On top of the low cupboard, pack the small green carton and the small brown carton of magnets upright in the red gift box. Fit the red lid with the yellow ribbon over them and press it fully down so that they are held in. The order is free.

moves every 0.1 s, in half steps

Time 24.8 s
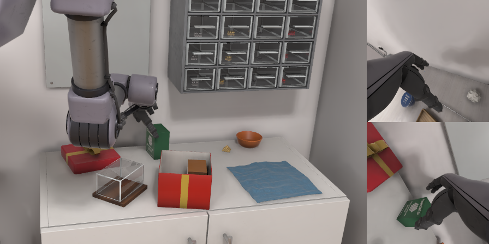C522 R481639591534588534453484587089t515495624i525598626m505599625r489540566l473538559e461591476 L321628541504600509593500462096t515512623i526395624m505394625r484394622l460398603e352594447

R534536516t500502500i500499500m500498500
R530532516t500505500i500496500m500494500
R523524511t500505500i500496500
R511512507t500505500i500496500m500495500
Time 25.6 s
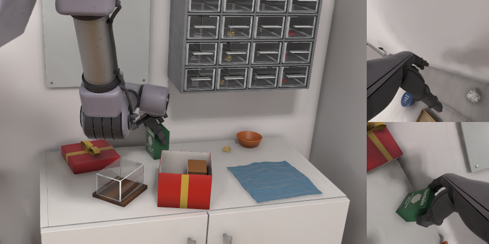C522 R488646594534588534453484587069t515505624i524589626m505588625r489540566l473538559e466589481 L321628541504600509593500462096t515512623i526395624m505394625r484394622l460398603e352594447

Rt500499500i500496500m500500501
Rt500499500i500496500
Rt500505500i500499500m500498500
Rt500511500i500499500m500495499r500500498l500500498
Rt501515500i500497500m500494499r500500497
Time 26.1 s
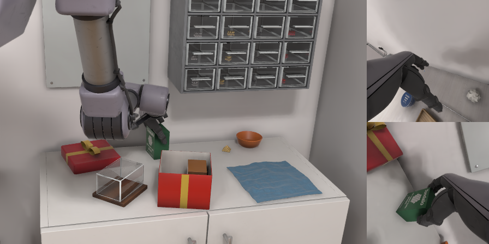C522 R488646594534588534453484587066t515506624i524588625m505587625r489540565l473538558e466589481 L321628541504600509593500462096t515512623i526395624m505394625r484394622l460398603e352594448

R500496500t501513500i500496500r500500497l500500497
R499476496i500494500m500493499r500500497
R499452494502500498500r500500497l500500498
R497424490502502496500r500500497l500500498
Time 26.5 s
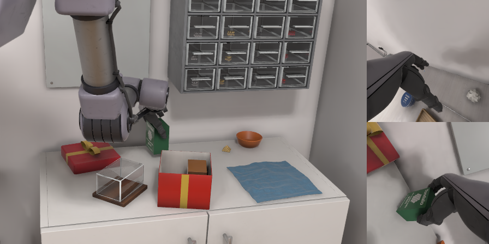C522 R487640593535587535453484587065t515507625i524587625m505587625r489540561l473538556e466590479 L321628541504600509593500462096t515512623i526395624m505394625r484394622l460398603e352594448

R496406485503504494500
R496398481503508494500r500501497l500501498
R499400474503512494500
R508416451502516496500r500501498l500501498
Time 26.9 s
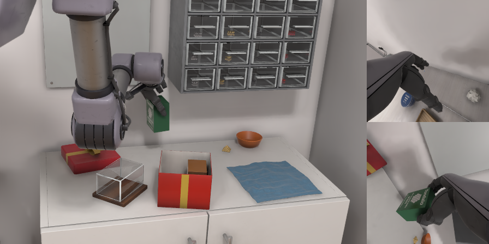C522 R487620588540585534458484589065t515507625i524587625m505587625r488541557l473539553e463592474 L321628541504600509593500462096t515512623i526395624m505394625r484394622l460398603e352594448

R516438425502520498500
R524468406498522502500t500512499r500501499l500501498
R527488399495524505500
R529498397495524507500
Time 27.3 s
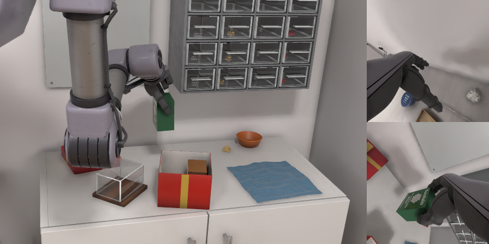C522 R492613569543586527472484595065t515507624i524587625m505587625r488542556l472540551e462594460 L321628541504600509593499462096t515512623i526395624m505394625r484394622l460398603e352594448

R528502395497524506500
R526502392498524504500
R524502394500522502500
R522506404500518502500
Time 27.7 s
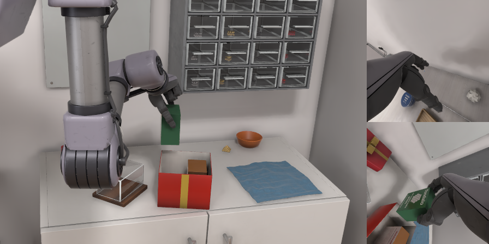C522 R497614547544588519488484598065t515507624i524587625m505587625r488542556l472540551e465594440 L321628541504600509593499462096t515512623i526395624m505394625r484394622l460398603e352594448

R519512416500514500500
R514520435500510500500
R510524457
R505518478
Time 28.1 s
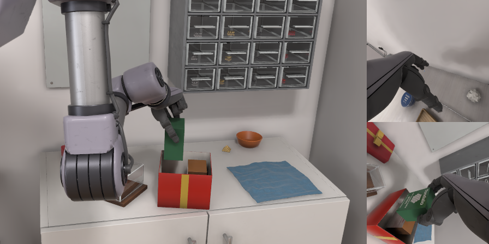C522 R500618535545588517494484599065t515507624i524587625m505587625r488542556l472540551e469590425 L321628541504600509593499462096t515512623i526395624m505394625r484394622l460398603e352594448

R503508494498500500500
R500500500
hold
R500502500
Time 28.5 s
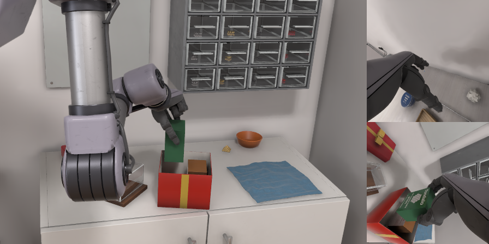C522 R500618534545588516494485599065t515507624i524587625m505587625r488542556l472540551e469590424 L321628541504600509593500462096t515512623i526395624m505394625r484394622l460398603e352594447

R502520500
R502540500498502500500
R502560500
R500572502498500502500
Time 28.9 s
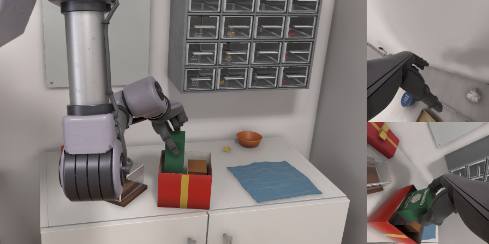C522 R501628534545588515495486599065t515507624i524587625m505587625r488542556l472540551e468590424 L321628541504600509593500462096t515512623i526395624m505394625r484394622l460398603e352594447

R500574500
R500570500
R500560500
R500548500
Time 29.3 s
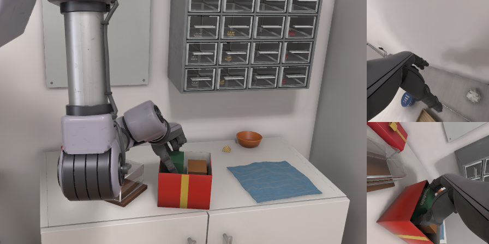C522 R501642534545588515495486599065t515507624i524587625m505587625r488542556l472540551e468590425 L321628541504600509593500462096t515512623i526395624m505394625r484394622l460398603e352594447

R500532500
R500520500t500509500i500496500m500495500
R500510500t500503500i500499500m500498500
R500504500t500499500i500501500m500501500
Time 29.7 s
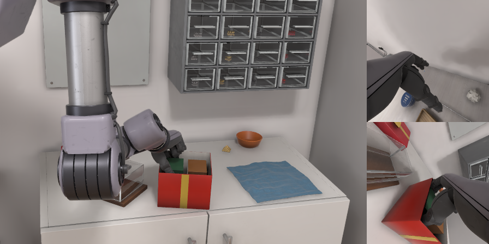C522 R501645534545588515495486599066t515506624i524587625m505587625r488542556l472540551e467591426 L321628541504600509593500462096t515512623i526395624m505394625r484394622l460398603e352594448

R500502500
Ri500501500m500501500
Rt500499500i500501500m500501500
Rt500497500i500503500m500503500
Rt500496500i500504500m500504500
Rt500498500m500502500
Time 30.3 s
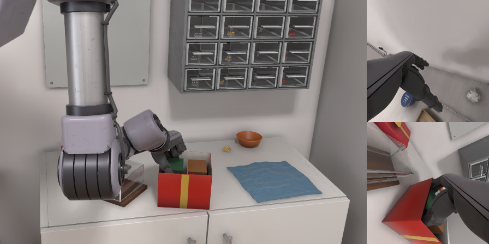C522 R501646534544588515495486599075t515502624i525591625m505591625r488542556l472540551e467591426 L321628541504600509593500462096t515512623i526395624m505394625r484394622l460398603e352594448

R500496500
R500478500
R500456500t500503500i500498500m500498500r500498510l501498508
R496428501500494500500t500506500i499495500m500495500
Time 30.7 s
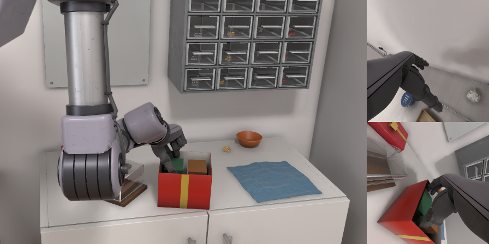C522 R500640535544588515494486599072t515503624i525591625m505590625r489540562l473538556e468590425 L321628541504600509593500462096t515512623i526395624m505394625r484394622l460398603e352594447

R491414507500486500500t500509500i499491500m500492500
R478426515500476500500t500511500i499490500m500490500r500500502l500500502
R467454522500466502500t500511500i499490500m500489500
R460476527500460502500t500511500i499490500m500489500
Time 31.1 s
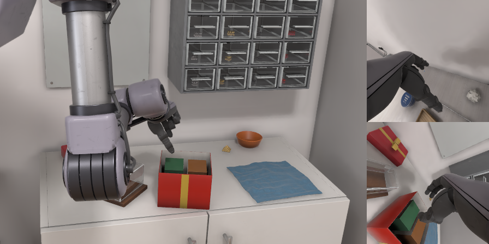C522 R495626538540589523475486596047t515516624i523578625m505578625r489540566l473538559e470590425 L321628541504600509593500462096t515512623i526395624m505394625r484394622l460398603e352594448

R462490527500460500500t500508500i500495500m500495500
R460496529500460500500t500502500i500495500m500495500
R460498529500458502500t500502500i500496500
R462500527498458502500i500498500
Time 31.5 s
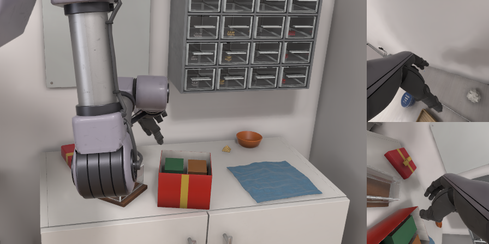C522 R487626544532589534449486585035t515521624i523572625m505571625r489540566l473538559e472591429 L321628541504600509593500462096t515512623i526395624m505394625r484394622l460398603e352594448

R462500529500458502500t501500500i500499500
R460500529500460502500t500501500i500499500m500499500
R460500529500460502500m500500499
R464500528500460502500m500501500
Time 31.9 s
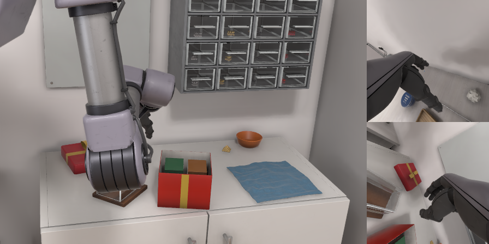C522 R478626551521589541427486567033t515522624i523571625m505571625r489540566l473538559e476592436 L321628541504600509593500462096t515512623i526395624m505394625r484394622l460398603e352594447

R464500528500460502500m500501500
R462500529500460502500
R460500531498460502500
R462500531498460502500
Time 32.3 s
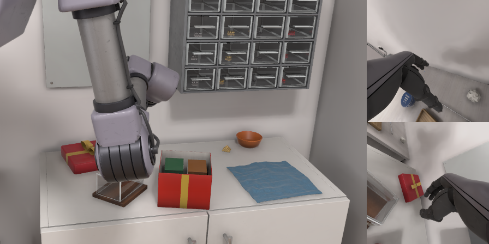C522 R469626557508589545411486543034t515522624i523571625m505571625r489540566l473538559e479593446 L321628541504600509593500462096t515512623i526395624m505394625r484394622l460398603e352594447

R462500529500460502500
R462500529500460500500
R462500529500460500500
R462498531500458502500
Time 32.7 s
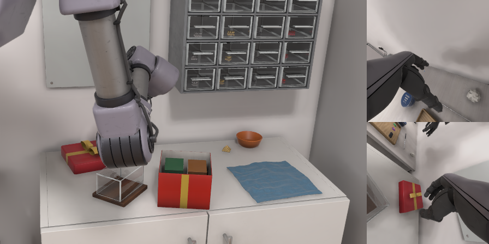C522 R461626563495589545402486516034t515522624i523571625m505571625r489540566l473538559e477593459 L321628541504600509593500462096t515512623i526395624m505394625r484394622l460398603e353594447

R462498531498458502500
R462500531498460502500
R460502531500460502500
R462506531500460500500
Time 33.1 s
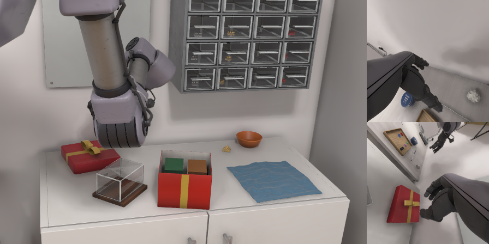C522 R453626569481589541402485488034t515522624i523571625m505571625r489540566l473538559e474591475 L321628541504600509593500462096t515512623i526395624m505394625r484394622l460398603e353594447

R464510532500460500500
R464520530498460500500
R468532526498462500500
R475548521500462500500
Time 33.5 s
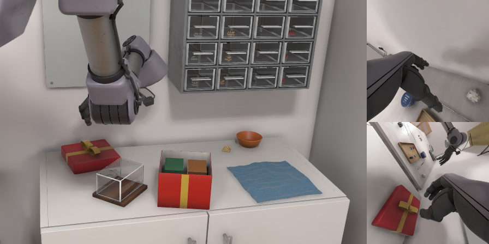C522 R445631575470589534409485461034t515522624i523571625m505571625r489540566l473538559e468585491 L321628541504600509593500462096t515512623i526395624m505394625r484394622l460398603e353594447

R480556518500466500500
R484556512500476500500
R487546510500488500500
R493530505
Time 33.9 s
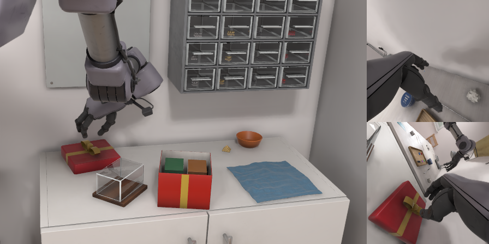C522 R442640577465589529416484448034t515522624i523571625m505571625r489540566l473538559e465577503 L321628541504600509593500462096t515512623i526395624m505394625r484394622l460398603e353594447

hold
hold
R500500498
hold
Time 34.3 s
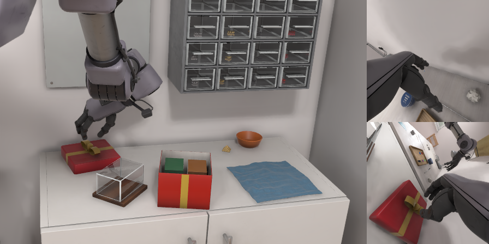C522 R442642577465589529416484448034t515522624i523571625m505571625r489540566l473538559e465577504 L321628541504600509593500462096t515512623i526395624m505394625r484394622l460398603e352594447

R500502500
R498512502
R495526505
R493536507
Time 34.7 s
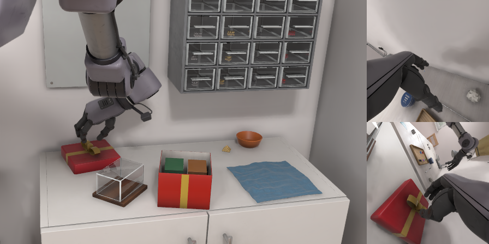C522 R441645578465589529416484448034t515522624i523571625m505571625r489540566l473538559e464575506 L321628541504600509593500462096t515512623i526395624m505394625r484394622l460398603e352594448

R493538507t500502500i500498500m500499500
R495534505t500505500i500495500m500495500
R496526503i500495500
Rt500504500i500495500m500495500
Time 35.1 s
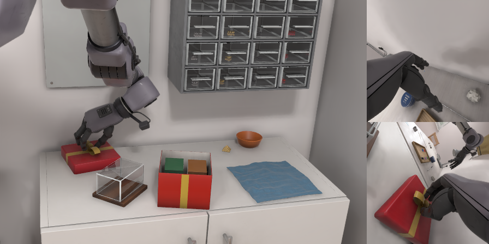C522 R440652579465589529416484448025t515527624i522566625m505567625r489540566l473538559e464568514 L321628541504600509593500462096t515512623i526395624m505394625r484394622l460398603e352594447

Rt500504500i500495500m500495500
Rt500504500i500495500m500495500
Rt500504500i499495500m500495500
Rt500504500i499495500m500495500
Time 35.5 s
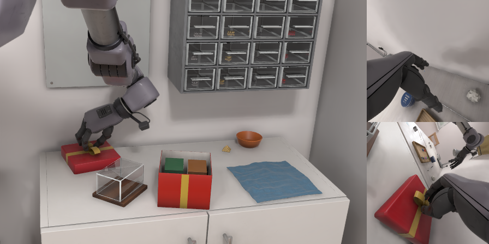C522 R440652579465589529416484448015t515531624i522561626m505561625r489540566l473538559e464567515 L321628541504600509593500462096t515512623i526395624m505394625r484394622l460398603e352594447

Rt500499500i499494500m500495500
Rt500505499i500497499m500498499
R500502500t501514495i500495497m500496497r500500498l500500498
Rt502523492i499492496m500494496r500500497
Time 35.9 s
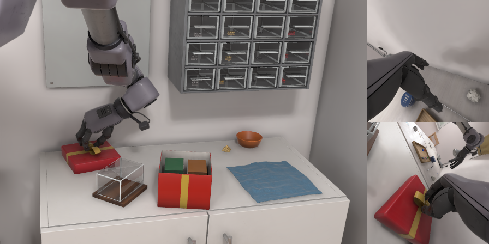C522 R440652579465589529416484448012t515532624i521559625m505560625r489540565l473538558e464567515 L321628541504600509593500462096t515512623i526395624m505394625r484394622l460398603e352594448

R500500500t503522492i499490496m500492496r500500497l500500497
Rt503520493i499489496m500491496r500500497
Rr500500497l500500498
R500498500r500500497l500500498
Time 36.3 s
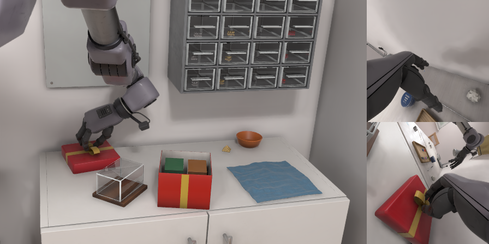C522 R440652579465589529416484448010t515533624i522559625m505558624r489540561l473538555e464567515 L321628541504600509593500462096t515512623i526395624m505394625r484394622l460398603e352594447

R500484498m500494498r500500497l500500498
R501468496498502500500
R501458492498506500500r500501497l500501498
R501436492498510500500
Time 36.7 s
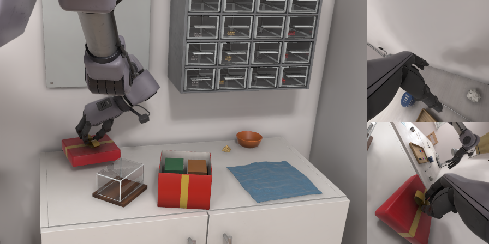C522 R440645578467589530414484451010t515533624i522559625m505558624r488541557l473538553e464575507 L321628541504600509593500462096t515512623i526395624m505394625r484394622l460398603e352594447

R503416490500514500500
R503410492500522500500r500501499l500501498
R503414494500532502500
R511428493502538502500
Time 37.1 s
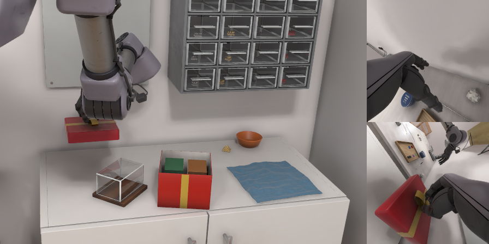C522 R441627577472589535407485466011t515533624i521559625m505558624r488542556l472539551e464584494 L321628541504600509593499462096t515512623i526395624m505394625r484394622l460398603e352594448

R522442489502540502500
R535462482502540502500
R541476477504540502500
R546490474502540502500
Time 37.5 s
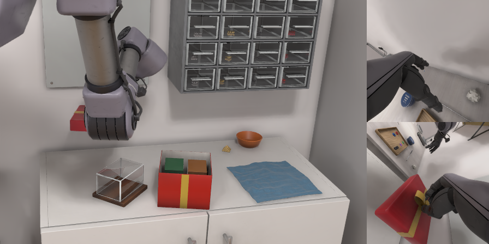C522 R449620573483589543401484494011t515533624i521559625m505558624r488542556l472539551e468589481 L321628541504600509593499462096t515512623i526395624m505394625r484394622l460398603e352594448

R548496472502540502500
R546500472502538500500
R546502470500540500500
R542502469500540500500
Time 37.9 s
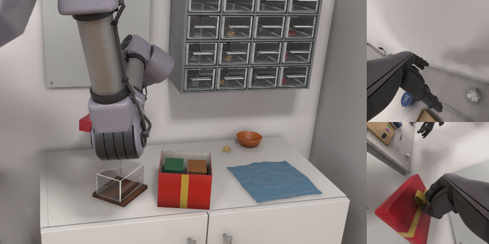C522 R459620567495589546404483521011t515533624i521559625m505558624r488542556l472539551e473593466 L321628541504600509593499462096t515512623i526395624m505394625r484394622l460398603e352594448

R544500469500540500500
R544500469500540500500
R542500469498540500500
R542500469498540500500
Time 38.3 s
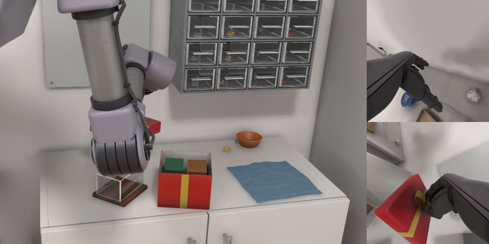C522 R468619561508589545414484548011t515533624i521559625m505559625r488542556l472539551e476593453 L321628541504600509593499462096t515512623i526395624m505394625r484394622l460398603e352594448

R542500469500540500500
R544502469500538500500
R544502469500540500500
R542500471500540500500
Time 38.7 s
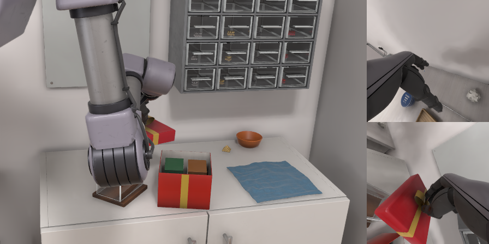C522 R478620554520589541431483570011t515533624i521559625m505559625r488542556l472539551e476593442 L322628541504600509593499462096t515512623i526395624m505394625r484394622l460398603e352594448

R540500471498540498500
R542500471498540498500
R544500471500538498500
R546500472500540500500
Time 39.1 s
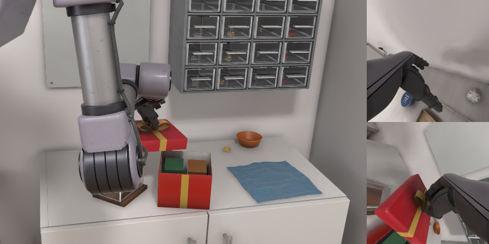C522 R486620549529589534449484585011t515533624i521559625m505559625r488542556l472539551e474592434 L321628541504600509593500462096t515512623i526395624m505394625r484394622l460398603e352594448

R546500472500540500500
R544500471500540500500
R546502470500540498500
R550506468500538498500
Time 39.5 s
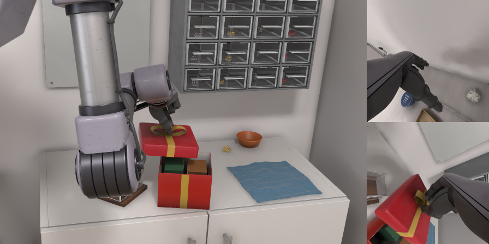C522 R497620542538589524479484596011t515533624i521559625m505559625r488542556l472539551e474591429 L321628541504600509593499462096t515512623i526395624m505394625r484394622l460398603e352594447

R557510465498534498500
R555518467498526500500
R542524473500516500500
R524522485
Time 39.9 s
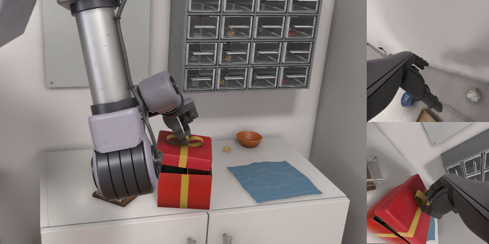C522 R507624535541589517495484599011t515533624i521559625m505559625r488542556l472539551e481588424 L322628541504600509593499462096t515512623i526395624m505394625r484394622l460398603e352594447

hold
hold
R500500500
hold
R500502498499500496500
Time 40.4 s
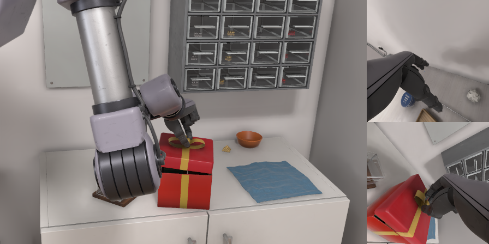C522 R507624535542589517495484599011t515533624i521559625m505559625r488542556l472539551e482587423 L321628541504600509593500462096t515512623i526395624m505394625r484394622l460398603e352594447

R498504500497498492500
R496504499497498490500
R496504498497496490500
R498506498499498492500
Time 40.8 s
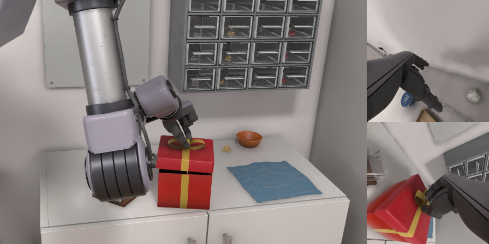C522 R507625534547587516492486599011t515533624i521559625m505559625r488542556l472539551e478588423 L321628541504600509593500462096t515512623i526395624m505394625r484394622l460398603e352594448

R500510500
R500512502
R500512500
R500512500
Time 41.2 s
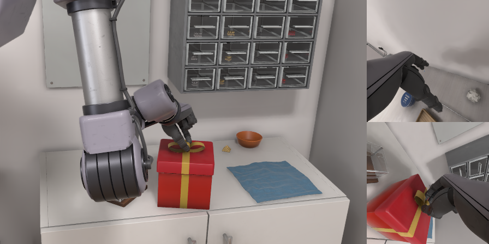C522 R507627534549586516492486599011t515533624i521559625m505559625r488542556l472539551e477589423 L321628541504600509593500462096t515512623i526395624m505394625r484394622l460398603e352594448

R500512500
R500512500
R500512500
R500512500
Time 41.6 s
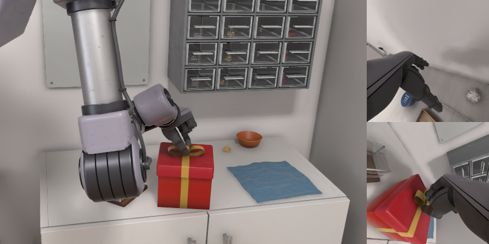C522 R507630534549586516492486599011t515533624i521559625m505559625r488542556l472539551e476589423 L321628541504600509593500462096t515512623i526395624m505394625r484394622l460398603e352594448

R500512500
R500514498
R500514498
R500514500
